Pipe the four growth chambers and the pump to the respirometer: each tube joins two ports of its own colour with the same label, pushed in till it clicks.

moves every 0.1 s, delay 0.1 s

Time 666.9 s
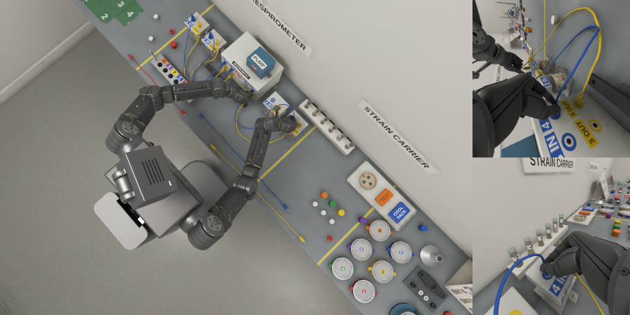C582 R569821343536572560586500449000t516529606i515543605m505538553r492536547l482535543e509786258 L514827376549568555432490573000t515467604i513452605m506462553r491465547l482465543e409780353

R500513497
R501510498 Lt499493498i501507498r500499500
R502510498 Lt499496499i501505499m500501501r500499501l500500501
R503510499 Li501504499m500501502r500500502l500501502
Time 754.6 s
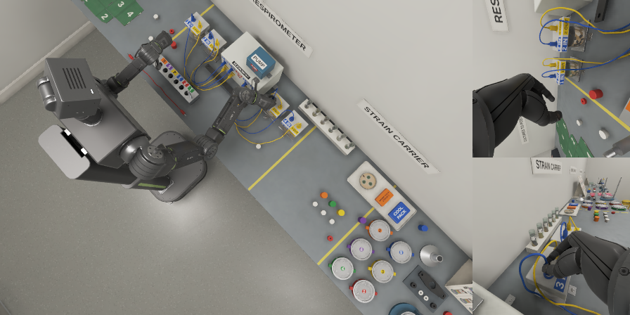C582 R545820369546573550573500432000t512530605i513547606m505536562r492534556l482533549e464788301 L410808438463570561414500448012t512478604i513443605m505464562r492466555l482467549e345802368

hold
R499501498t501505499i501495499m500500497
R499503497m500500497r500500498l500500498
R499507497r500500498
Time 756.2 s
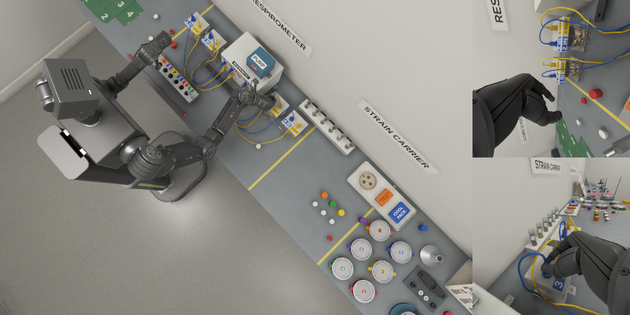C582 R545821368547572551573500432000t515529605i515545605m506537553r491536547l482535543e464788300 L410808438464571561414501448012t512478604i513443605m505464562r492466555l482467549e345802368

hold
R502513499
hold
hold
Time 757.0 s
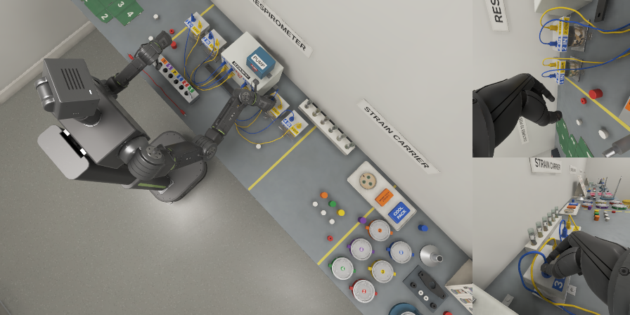C582 R545822368547573550573500432000t515529605i514545605m506537553r491536547l481535543e464788300 L410808438463571561414500448012t512478604i513443605m505464562r492466555l482467549e345802368

R498497501500500500500t498493500i499511500m500499505r500499505l501497505
R498496499t499492500i499511500r500499503l501498505
R495490494500499499500i499509500m500500503r500500502
R492482487500497499500i500503500r500500502l500500502 L498500498501500499500
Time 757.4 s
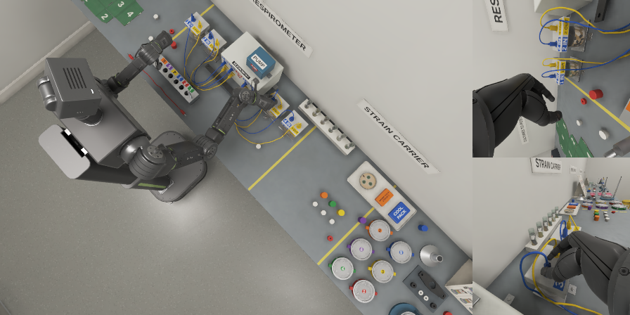C582 R545820368547573550573500432011t513522605i513557605m506536559r491534553l482533548e464789300 L410808438463571561414500448012t512478604i513443605m505464562r492466555l482467549e345802368

R489474475501492497500t500499500m500500502 L497502497503501498500
R488469465501487494500i500499500r500500502e500513443 L496503495505501497500
R488472459501482492500m500500502 L495504494506502496500
R490478458500479490500t500501500 L495504493507502495500
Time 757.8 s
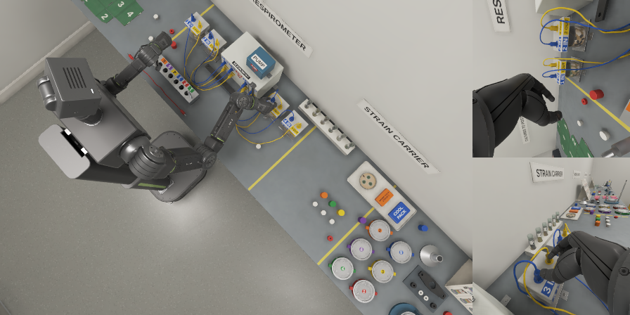C582 R542813361545571554579498438012t513521605i513557605m506536560r491534555l482532550e463792291 L410809437465569563414503449012t512478604i513443605m505464562r492466555l482467549e343802366

R492485461500477489500m500500502 L494504493507502495500
R493491463499477488500 L494505493507502495500
R493496466498477488500 L494504494506502495500
R492500467497478487500 L494504494506502495500
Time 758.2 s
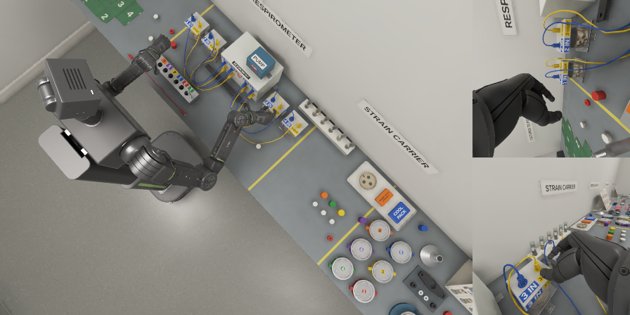C582 R540809349539567564590488458011t513522605i513557605m506536562r491534555l482532550e464793269 L409810435470566569413512451012t512478604i513443605m505464562r492466555l482467549e338802363

R490504468496479486500 L494502495506501495500
R487507470495480485500 L494501495505501495500
R483511472492483484500e488488458 L495500495504501496500
R479515475490485483500e481494467 L495498497503501497500
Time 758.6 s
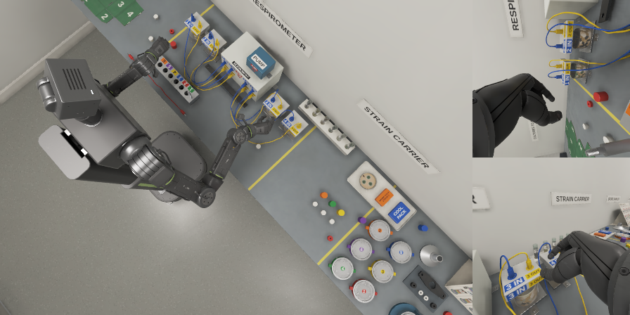C582 R537810340534564569594472480011t513522605i513557605m506536562r491534555l482532550e462788251 L407810434475563573414519453012t512478604i513443605m505464562r492466555l482467549e333801359

R474519478488489482500e472502477 L495497498502500498500
R470522482487492481500e464510486 L496495499
R466524487485495481500e459516495 L497495499500499499500
R464526491484498481500e456519501 L498495500499499500500
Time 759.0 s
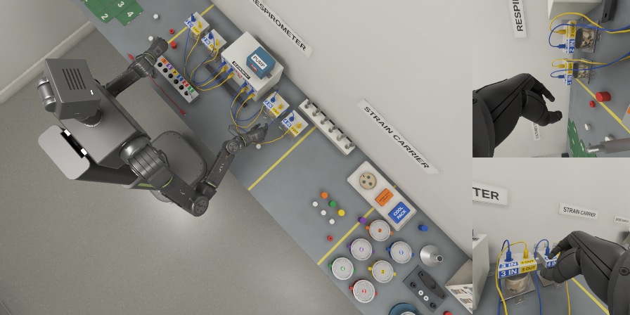C582 R530816333538566565588453496011t513522605i513557605m506536562r491534555l482532550e455788242 L406809433476562574414522454012t512478604i513443605m505464562r492466555l482467549e331801357

R463526495483500482500e457519506 L499495500498499501500
R463526498482502482500e460517509 L500495500497498501500
R464525501481503484500 L502496500496498502500
R465524503480504485500 L503498499496497502500
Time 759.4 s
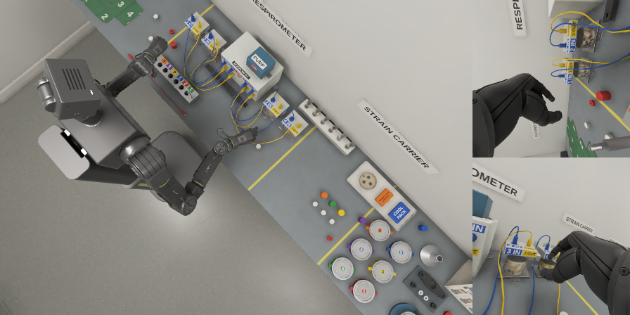C582 R519824331551568552577437506011t513522605i513557605m506536562r491534555l482532550e442793243 L406808433475564573415520452012t512478604i513443605m505464562r492466555l482467549e332801358

R467522504480504487500 L504500498496497503500
R469520506480504489500 L504502498496497502500
R476515505484503492500 L504502498497498502500e508501505
R483510504488502495500 L502502499498498501500e503500508
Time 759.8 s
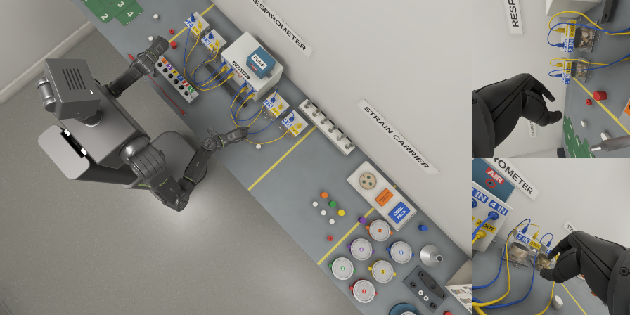C582 R510831331563570535569429518011t513522605i513557605m506536562r491534555l482532550e434797246 L407808433471566569416516449012t512478604i513443605m505464562r492466555l482467549e336802358

R490506502 L501501499499499501500
R495503501496501499500
hold
hold
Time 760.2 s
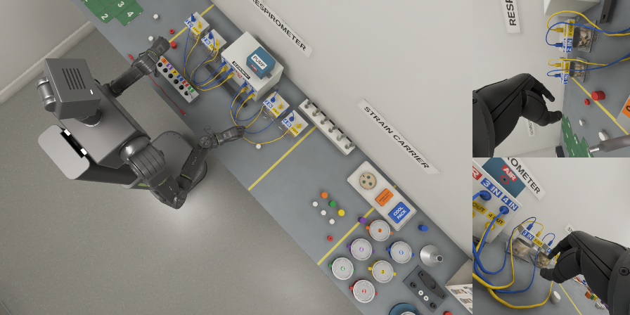C582 R506833332566570528567429523011t513522605i513557605m506536562r491534555l482532550e431798249 L408809433469567568416514448012t512478604i513443605m505464562r492466555l482467549e337802360

R499499500
hold
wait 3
B498502500
B494510500
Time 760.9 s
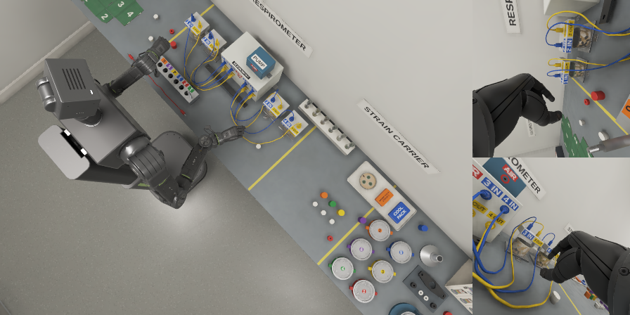C582 R506833332566570527567429523011t513522605i513557605m506536562r491534555l482532550e431798249 L408809433469567568416514448012t512478604i513443605m505464562r492466555l482467549e337802360

B488520500
B481531500
B475540500
B471547501
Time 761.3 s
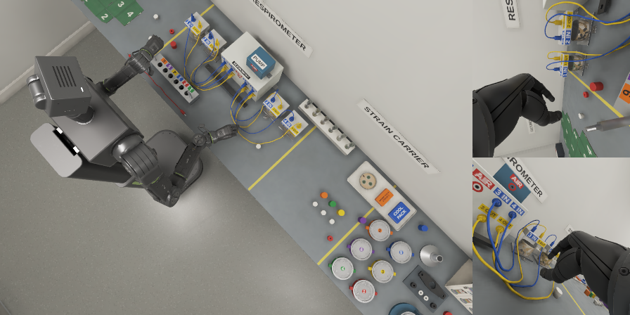C582 R496834335565570528567429523011t513522605i513557605m506536562r491534555l482532550e422798251 L398809435469567568416514448012t512478604i513443605m505464562r492466555l482467549e328802363

B468552501
B465555501
B465556500
B466555500
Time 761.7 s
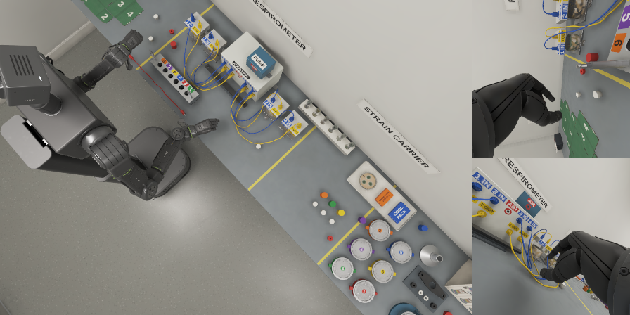C582 R470833342565570528567429523011t513522605i513557605m506536562r491534555l482532550e398798258 L372809442469567568416514447012t512478604i513443605m505464562r492466555l482467549e304802369

B468552500
B471547501
B476539501
B481530500
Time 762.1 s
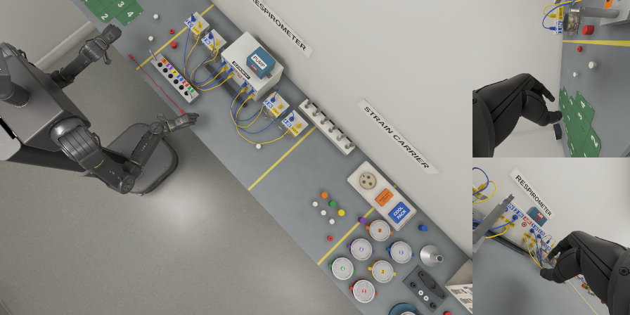C582 R445833349566570528566429523011t513522605i513557605m506536562r491534555l482532550e373798264 L346809449469567568416514447012t512478604i513443605m505464562r492466555l482467549e279802375

B487520500
B494510500
hold
hold
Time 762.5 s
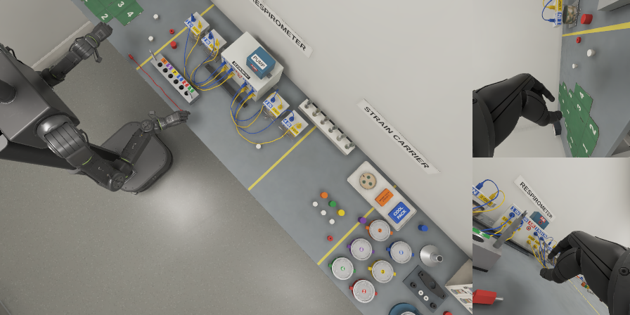C582 R437833351566570528566429523011t513522605i513557605m506536562r491534555l482532550e362798267 L338809451469567568416515447012t512478604i513443605m505464562r492466555l482467549e268802378

hold
hold
hold
hold
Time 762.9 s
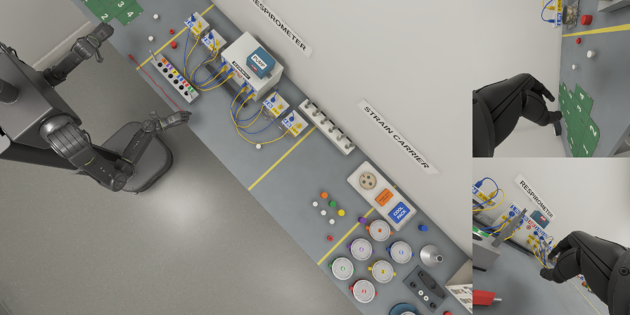C582 R438833351565570528567429523011t513522605i513557605m506536562r491534555l482532550e363798267 L339809451469567568416514447012t512478604i513443605m505464562r492466555l482467549e268802378

hold
hold
R497500502497501499500 L501498499
R493499505493502497500 L502497498500499500500
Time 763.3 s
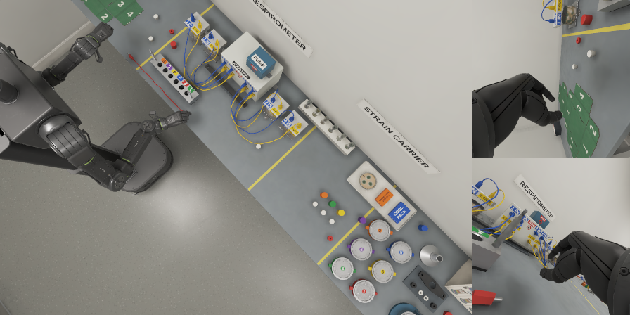C582 R438833351565570528567429523011t513522605i513557605m506536562r491534555l482532550e362798267 L339809451469567568416514447012t512478604i513443605m505464562r492466555l482467549e268802378

R487499509487503496500 L504500496499498501500
R484500513482504494500 L506505495499497501500
R483501514478505494500 L508511495499497501500
R484502515476505495500 L509516495499497501500
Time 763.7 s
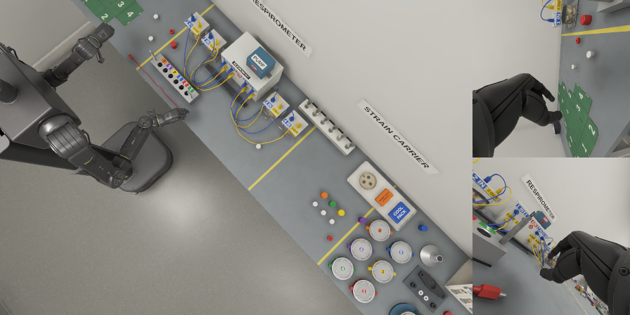C582 R435833353569570516564430531011t513522605i513557605m506536562r491534555l482532550e360800271 L340809450467567566417513446012t512478604i513443605m505464562r492466555l482467549e270802378

R486502515475505497500e497507525 L510521495499497501500
R489502515474504499500e506505523 L510524494499496501500
R491503513474503502500e514504521 L511527494499496501500
R494503512475502504500e516503520 L512528493499496502500
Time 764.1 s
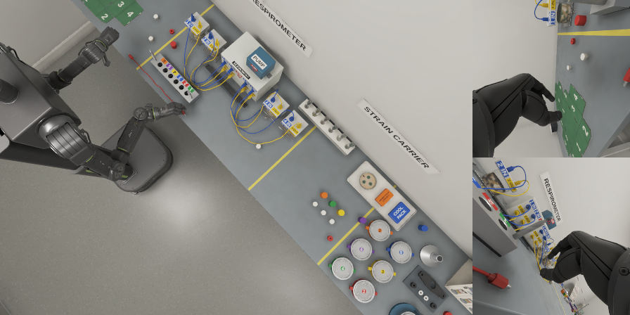C582 R431834357572569493564438545011t513522605i513557605m506536562r491534555l482532550e358802278 L343816448464567564419511442012t512478604i513443605m505464562r492466555l482467549e274803376

R495504511475502506500e513502521 L513529492499496502500
R496505510476501508500 L513529491499496502500
R496505508476500510500 L512529490498495503500
R495506507477500512500 L512529489498495503500
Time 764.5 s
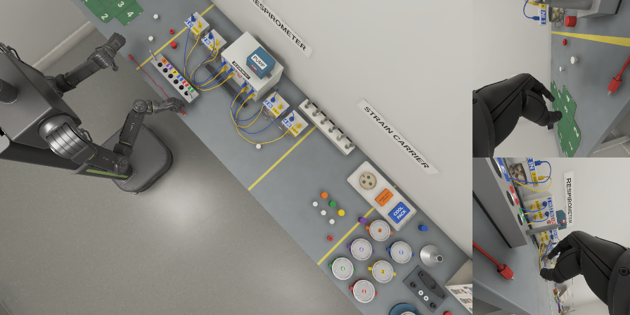C582 R429836360568569473568456558011t513522605i513557605m506536562r491534555l482532550e362803285 L347825446459567562422509438012t512478604i513443605m505464562r492466555l482467549e279804373

R495507507477499513500e496502525 L512529487497495503500
R494509506478499514500 L512530487497496504500
R494515506479498514500 L511534486497496504500
R494520505481499513500 L510536487497496504500e516500504
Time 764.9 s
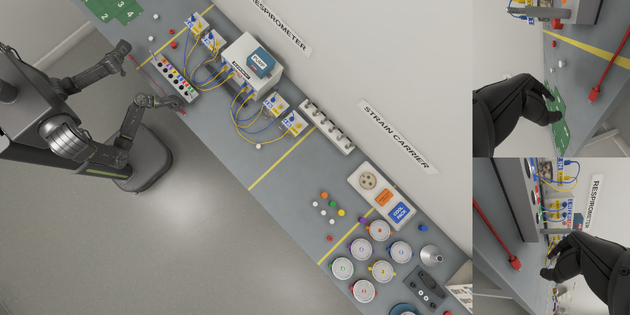C582 R427838361558569457572481567011t513522605i513557605m506536562r491534555l482532550e362803292 L351835443453567558425504434012t512478604i513443605m505464562r492466555l482467549e285804371

R495523503486499510500 L507534489e510500511
R496522502491499507500 L504529493e505500512
R497515500 L501519497499499501500e503500509
R498508500
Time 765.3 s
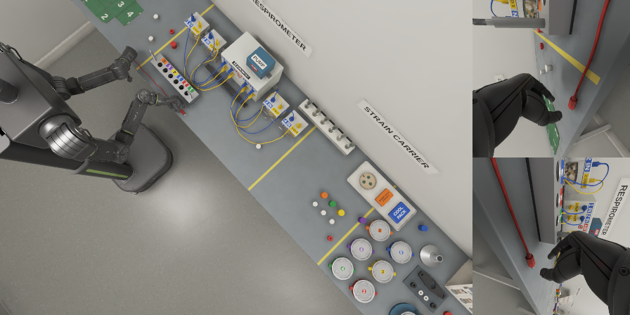C582 R426845362552567447572499569011t513522605i513557605m506536562r491534555l482532550e362803299 L354845440449567555427501432012t512478604i513443605m505464562r492466555l482467549e289804372

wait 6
L500500500
hold
hold
hold
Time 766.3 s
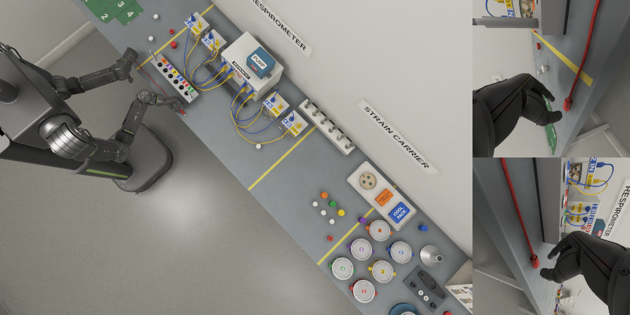C582 R426847362551567446572500569011t513522605i513557605m506536562r491534555l482532550e363804299 L354847439449567554427500432012t512478604i513443605m505464562r492466555l482467549e290804374

hold
R499505499500501500500 L499505499
R499511499 L499510498
R499517499 L499516498500500499500
R499519499500501499500 L499518499
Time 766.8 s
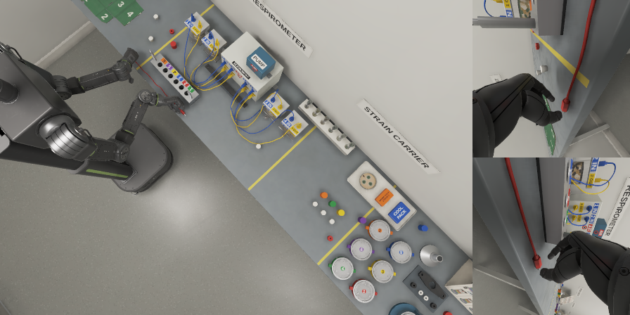C582 R426849362551567446573500569011t513522605i513557605m506536562r491534555l482532550e363804300 L354849439449567554427500432012t512478604i513443605m505464562r492466555l482467549e290804374

R499517499 L499516499
R499512499 L499512499
R499507499 L499507499
hold
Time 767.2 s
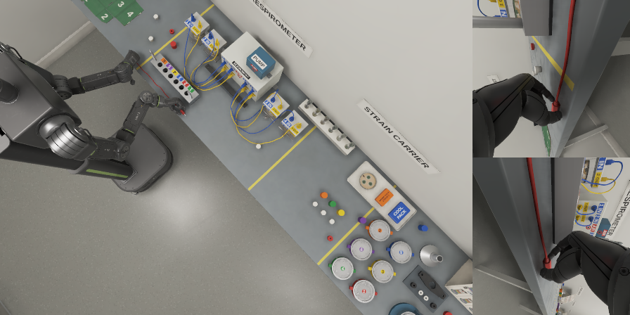C582 R426854362551566445573500568011t512522605i513557605m506536562r491534555l482532550e363803301 L354854439449567554427500431012t512478604i513443605m505464562r492466555l482467549e290804374

hold
Rt501503500i500497500 Lt501498500i500503500
Rt501505500i500495500 Lt501496500i501505500
Li501506500
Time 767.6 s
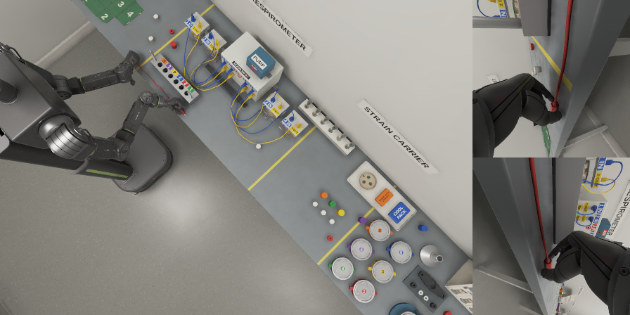C582 R426854362551566446573499568010t511523605i512557606m506536562r491534555l482532550e363803302 L354854439449567554427501431011t512477604i512443606m505464562r492466555l482467549e291803374

Rt501505500i501493500 Lt501496500i501507500
Rt501505500i501492500 Lt501496500i501507499
Rt501505500i501491499 Lt500496500i501508499
Rt501501500i501493499 Lt501499500
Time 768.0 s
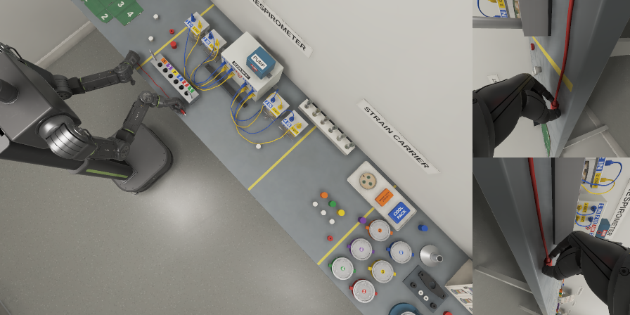C582 R426854363551566446573499568004t512528605i512554607m506536562r491534555l482532550e363803302 L354854439450567554427501432006t512473605i513447606m505464562r492466555l482467549e291803374

Rt501505498i502489497m500501499 Lt501496499i501508498
Rt502510496i503485495m500500498r500500498l501501498 Lt501491497i502512496m500500498r500500498l501500498
Rt502512496i503483494m500500497 Lt502488496i503515495m500500497
Rr500500498 Lr500500497
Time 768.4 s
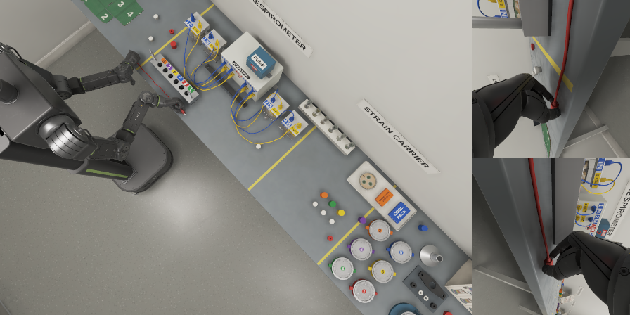C582 R426854363552566446573499568002t512530604i513552606m506536561r491534554l482533549e363803302 L354854439450567554427501432004t512472604i513449606m505463561r492466554l482467548e291804374

Rt501512496m500500497r500500498l500500498 Lt501488496m500500497l500500498
Rr500500498 L499501499i502514495r500500498
R499499498500500501500m500500497r500500498l500500498 L499496499m500500497r500500498l500500498
R499494498500499501500 L500489499
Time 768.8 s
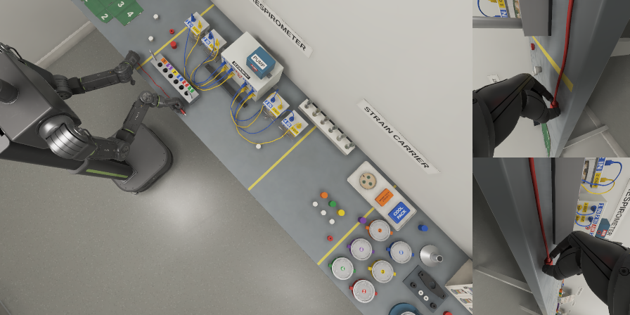C582 R426854363552566446573499568002t512530604i513552606m506536558r491534552l482533546e363803302 L354854439450567554427501432003t513471604i513449606m505463558r492466552l482467546e291804374

R497485497501497501500m500500497r500500498l501501498 L501474501501502499500m500500497r500500498l500499498
R495475497502495501500t501510497i502487496r500500498 L504458502502504498500t501492498i502510497r500500498
R493465496503492500500t500506498i501491497m500500498r500501498l500501498 L507444504504507497500t500495499i501507498m500499498r500499498
R491459496504489500500i501493498m500501499l500500499 L511434506505509496500m500499500r500499499
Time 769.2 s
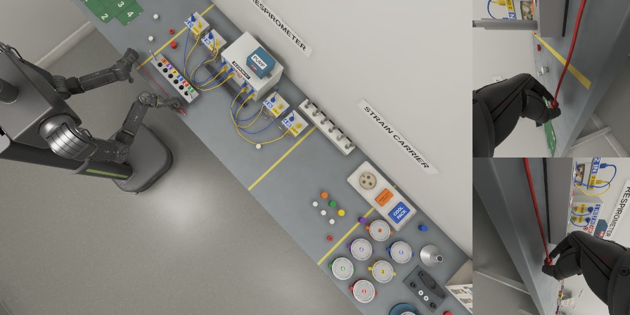C582 R425849362552568448571499571002t513529604i513551606m506536555r492534549l482534544e362804299 L355846440452567556426502433003t513472604i513450606m505463555r492466549l482466544e289804374

R490456495504486500500t500507498i501492498m500501500l500500501 L514430508505511496500t500493498i501508498m500500501r499498500
R489455495505483501500t500509498i501492498l500500501 L516427509506513495500t500491497
R489454496505482501500t501511497i502490497e508495463 L518427510506515495500t501490497i502510497m500500499r500499499e497498520
R489453496506481501500i502489496m500500499r500501499l500500499 L519427510507516494500t501489496i502511496l500500499e500497525
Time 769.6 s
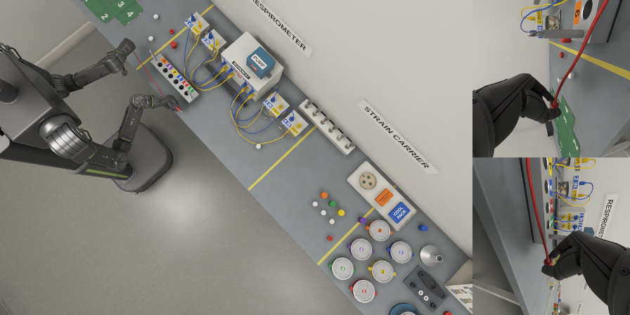C582 R422836361559570460559496580003t513528605i513551606m506537554r492535549l482534544e361804289 L360824443462566564418509443004t513472604i513450606m505463555r491464549l482466544e287804375

R489453497506480500500t501512496i502487496l500501499 L520428511507516494500t501488496i502513495e503496529
R490453498506480500500t501514495r500501499 L521429511507517494500t501487496m500500499l500499499
R491453500506479500500 L523430512507518494500t500489497i501510497r500499499
R493454501506479501500i502486495r500500499l500500499 L523432512506518494500t501488496i502511496
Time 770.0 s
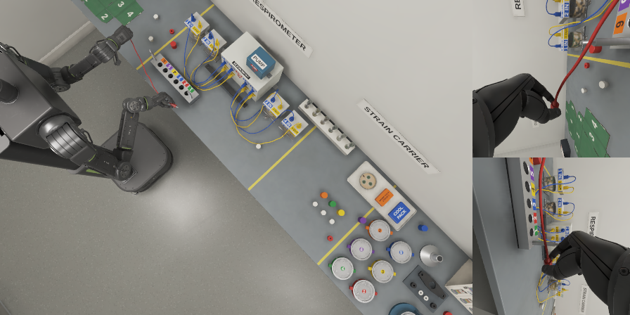C582 R419820361565573480539490592002t513529604i513551606m506537553r492536548l481535543e367801276 L368799447481563575410519461004t513473604i513451606m505462553r492464548l482465543e288802386

R495461501505482501500t500512496 L521443510505516495500t501487496i502512496
R497469502503486501500 L516456508504512496500
R498481501502491500500 L510473505503508497500
R499490501t500510496i502488496m500501499 Lt501489497i502510497
